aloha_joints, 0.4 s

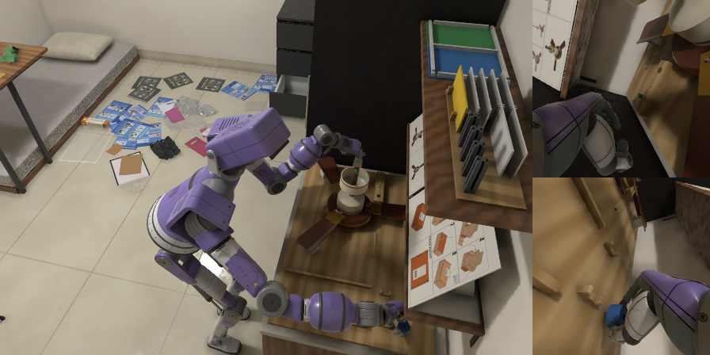R joints 81 27 -39 51 74 -45 -91, 736 -223 832, 61 -17 -77, 28 96 0, 21, tips 15 21 124, 15 71 125, 7 44 65, -10 42 58. L joints 46 15 34 112 9 -80 -48, 502 502 921, 17 55 -82, -99 10 -13, 11, tips 18 -28 106, 17 -65 107, 7 -44 74, -10 -40 66. Torso joints 408. Base. Camera 454 -946 2181, -17 69 -71, 97 23 -1
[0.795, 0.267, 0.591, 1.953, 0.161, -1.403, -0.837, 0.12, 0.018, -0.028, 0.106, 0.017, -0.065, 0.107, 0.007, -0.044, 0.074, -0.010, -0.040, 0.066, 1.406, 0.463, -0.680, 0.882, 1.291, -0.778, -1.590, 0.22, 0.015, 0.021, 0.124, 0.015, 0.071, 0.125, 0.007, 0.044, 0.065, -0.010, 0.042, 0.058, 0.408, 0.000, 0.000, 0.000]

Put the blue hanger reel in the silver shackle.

[0.793, 0.266, 0.591, 1.956, 0.161, -1.404, -0.836, 0.12, 0.018, -0.028, 0.106, 0.017, -0.065, 0.107, 0.007, -0.044, 0.074, -0.010, -0.040, 0.065, 1.384, 0.629, -0.689, 1.323, 1.272, -1.012, -1.002, 0.07, 0.016, 0.032, 0.122, 0.016, 0.060, 0.123, 0.007, 0.044, 0.063, -0.010, 0.042, 0.057, 0.407, 0.000, 0.000, 0.000]
